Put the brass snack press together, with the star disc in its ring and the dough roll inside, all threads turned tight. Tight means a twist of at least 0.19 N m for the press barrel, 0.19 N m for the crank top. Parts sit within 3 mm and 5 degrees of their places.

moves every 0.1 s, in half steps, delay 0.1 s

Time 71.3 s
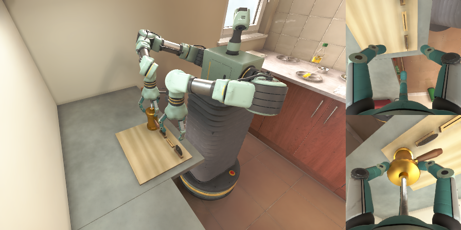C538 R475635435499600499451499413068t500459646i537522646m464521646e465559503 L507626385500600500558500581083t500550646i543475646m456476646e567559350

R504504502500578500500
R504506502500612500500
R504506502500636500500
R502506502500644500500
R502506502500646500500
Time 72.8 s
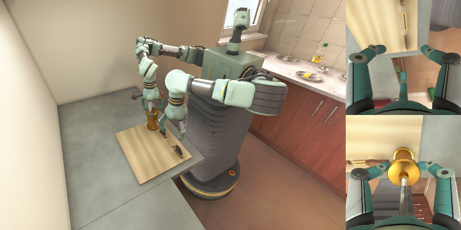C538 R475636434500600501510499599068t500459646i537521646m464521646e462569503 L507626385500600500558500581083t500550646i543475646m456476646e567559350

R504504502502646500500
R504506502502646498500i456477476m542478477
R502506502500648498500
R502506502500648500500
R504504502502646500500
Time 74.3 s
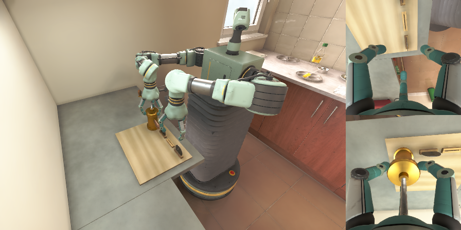C538 R475636435499600500489499401068t500459646i537521646m464521646e460589503 L507626385500600500558500581083t500550646i543475646m456476646e567559350

R502506502500586500500
R504506502500562500500
R504504502500534500500
hold
hold
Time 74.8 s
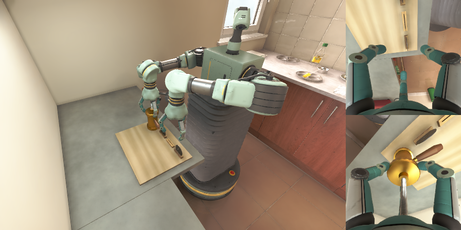C538 R475636435499600500439500421068t500459646i537521646m464521646e462604498 L507626385500600500558500581083t500550646i543475646m456476646e567558349

hold
Rt501526493i463481483m535482484
R502504502t500510498i484492496m515493496
R502502502t500499500i500500501m500500501
R502496502t500498500i501501500m499501500
R502476502500496500500t500497500i502501500m498501500
R502448502500492500500t500497500i503501500m497501500
R502408502498486500500t500492500i507504500m493504500e490414498
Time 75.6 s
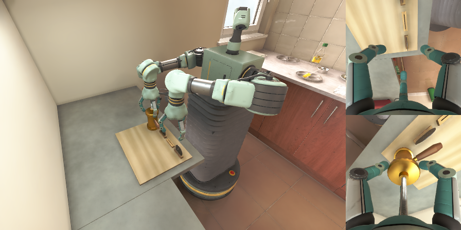C538 R475635435500600500439500421075t500455646i540523646m461523646e462603498 L507626385500600500558500581083t500550646i543475646m456476646e567558349

R502378502498478500500i506503500e492382498 Le496504502
R502358502500468500500i503502500e498362500
R502356502500456500500e508358496
R502380502500442500500e512382502
R502410502500426500500
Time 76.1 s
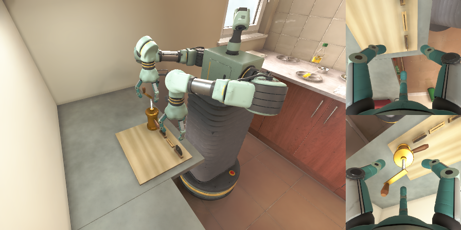C538 R475608435499600500458500409089t500448646i545526646m455526646e461580498 L507626385500600500558500581083t500550646i543475646m456476646e567559350

R502446502500402500500
R502470502500380502500
R502488502500366502500
R502494502500360500500
R502496502500360500500
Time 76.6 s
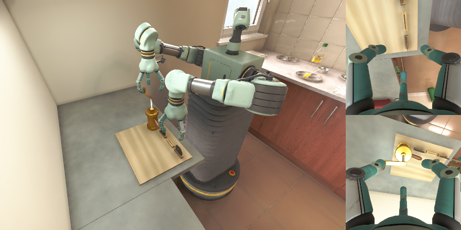C538 R475599435499600500546500411089t500448646i545526646m455526646e464563501 L507626385500600500558500581083t500550646i543475646m456476646e567559350

R502498502500358500500
R502498502500358500500
R502498502500358502500
R502498500500360502500e506482502
R502498502500358500500
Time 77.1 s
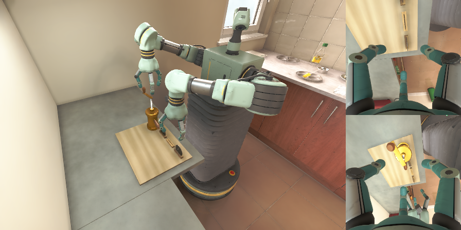C538 R475599435499600500600501496089t500448646i545526646m455526646e466557503 L507626385500600500558500581083t500550646i543475646m456476646e567559350

R502498502500358500500
R502498502500358500500
R502498502500358500500
R502496502500358500500
R502496502500358500500
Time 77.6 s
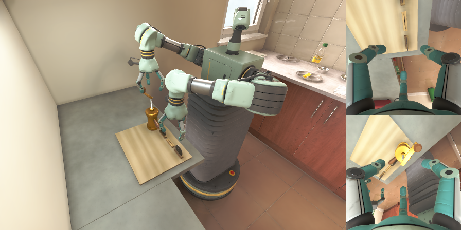C538 R475599435500600500552500585089t500448646i545526646m455526646e467552504 L507626385500600500558500581083t500550646i543475646m456476646e567559350

R502496500500358500500
R502498502500360500500
R502498502498358500500
R502498502498358500500
R502498502498358500500e502496498
